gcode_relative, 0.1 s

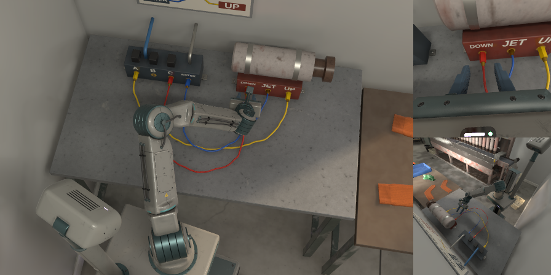R 682 -58 983, 75 15 -64, 19 -98 -1, 42. Base. Camera -250 -249 2743, 38 14 -91, 33 -94 -1

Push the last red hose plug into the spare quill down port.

G91 G1 X-16.9 Y-3.0 Z15.3
